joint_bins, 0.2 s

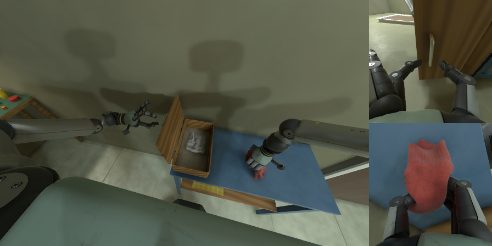R joints 93 50 -124 108 -59 -8 -4, 456 -290 60, 1 0 -100, -86 51 -1, 8, tips 0 -12 139, 23 10 143, 0 14 144, -23 10 143. L joints 66 76 -111 94 29 62 72, 481 260 245, 19 -98 1, 0 -1 -100, 34, tips 0 27 145, 23 -103 129, 0 -25 146, -23 -102 129. Torso joints 787. Base. Camera 128 18 727, 60 14 -78, 23 -97 0

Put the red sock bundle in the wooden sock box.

138 129 133 137 117 133 136 0 128 126 130 128 128 129 128 128 129 128 128 129 128 128 128 128 128 128 128 69 128 128 128 128 128 128 128 128 128 128 128 128 129 128 128 128
